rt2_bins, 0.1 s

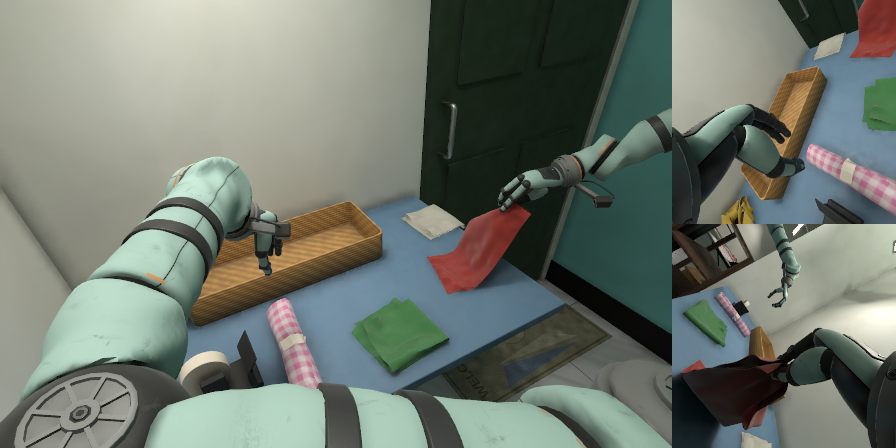R 530 -134 957, 37 48 -79, 11 83 55, 0, tips 14 34 105, 19 44 106, 3 38 106. L 548 364 1010, 0 0 -100, -87 50 0, 35, tips 13 -16 104, 18 -63 106, 4 -63 105. Base. Camera 86 427 1370, 77 -31 -56, -42 -91 -8

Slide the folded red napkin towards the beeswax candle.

0 128 134 135 121 129 130 255 128 128 128 128 128 128 128 128 128 128 128 128 128 128 128 145 128 128 128 128 128 128 128 128 128 128 128 128
